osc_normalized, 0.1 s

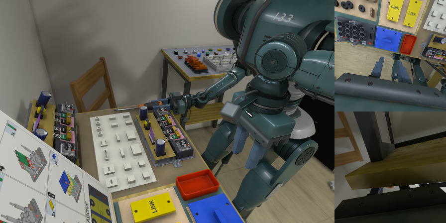R 350 -243 17, 99 -13 -6, 13 99 0, 32. L 329 275 216, 0 0 -100, 0 -100 0, 34. Base. Camera 609 520 534, -32 -76 -56, -94 35 6

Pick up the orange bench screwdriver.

[0.000, 0.000, 0.000, 0.000, 0.000, 0.000, 0.64, -0.003, 0.004, 0.003, 0.000, 0.000, 0.000, 0.37, 0.000, 0.000, 0.000]
